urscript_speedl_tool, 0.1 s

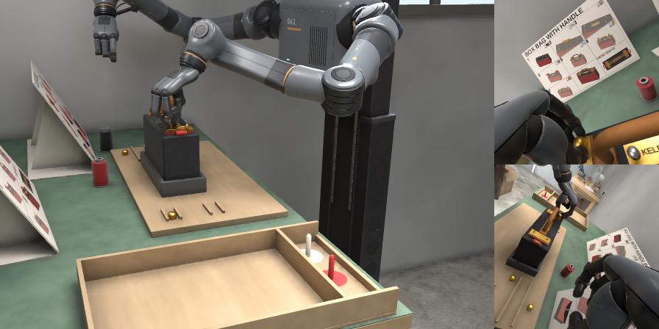R -402 234 1636, 0 100 0, 12 0 -99, 9, tips 17 29 107, 25 64 109, 6 44 75, -13 40 67. L -185 326 1280, 0 100 0, 77 0 64, 10, tips 17 -35 123, 25 -63 124, 6 -60 124, -13 -41 63. Base. Camera 519, 0 32 95, 100 -1 0

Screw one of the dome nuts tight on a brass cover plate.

speedl(in_tool([0.000, 0.000, 0.000, 0.00, 0.00, 0.00]), a=5) # right
rq_move(232) # right
set_thumb([0.000, 0.000, 0.000]) # right
set_index([0.000, 0.000, 0.000]) # right
set_middle([0.000, 0.000, 0.000]) # right
set_ring([0.000, 0.000, 0.000]) # right
speedl(in_tool([-0.004, -0.007, 0.005, -0.01, -0.03, 2.19]), a=5) # left
rq_move(255) # left
set_thumb([0.004, -0.017, 0.001]) # left
set_index([0.000, 0.000, 0.000]) # left
set_middle([0.000, 0.000, 0.000]) # left
set_ring([0.000, 0.000, -0.017]) # left
set_base([0.000, 0.000, 0.00])
